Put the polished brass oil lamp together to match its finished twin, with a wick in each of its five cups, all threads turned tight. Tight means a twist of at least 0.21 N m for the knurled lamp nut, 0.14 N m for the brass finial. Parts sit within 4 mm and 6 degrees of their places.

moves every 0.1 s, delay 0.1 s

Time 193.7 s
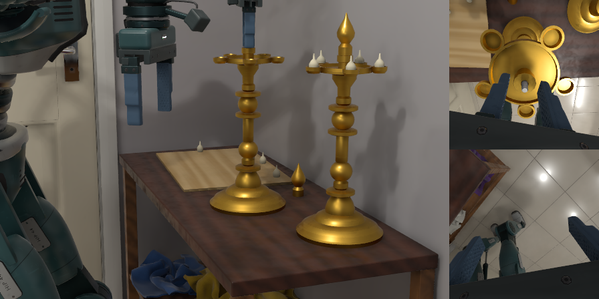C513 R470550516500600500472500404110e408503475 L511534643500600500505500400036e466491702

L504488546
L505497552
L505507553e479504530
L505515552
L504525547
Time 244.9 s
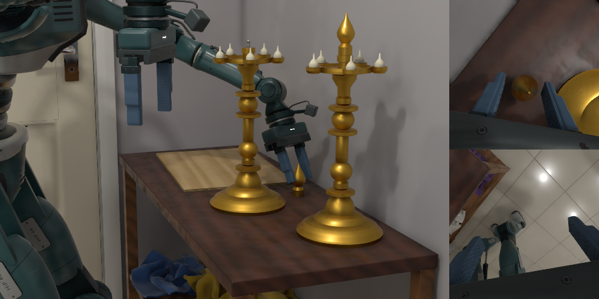C513 R470551516500600500472500404110e408503475 L542614660529591469428500431048e460535700

hold
L500500500500501500460
L500500500500501500460
L500500500500500500460
L500500500500500500463
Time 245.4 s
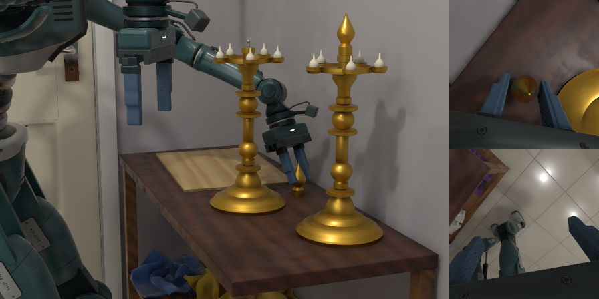C513 R470551516500600500472500404110e408503475 L542614660529591469427500431034e460535700

hold
hold
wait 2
L499489500501499500500
L497477502
L490464508500497500500
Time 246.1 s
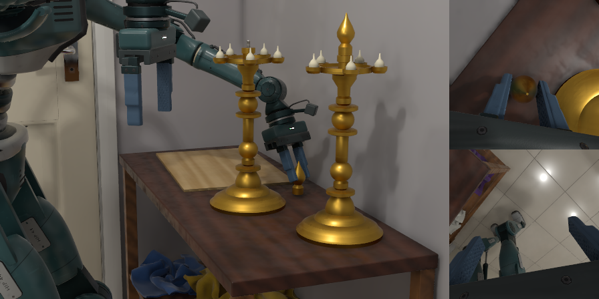C513 R471551516500600500472500404110e408503475 L541612660529591470428500431033e460534701

L480458516500495500500
L474456522500494500500e478471545
L470458525499493500500e475472542
L468460526499493500500
L468460526500493501500
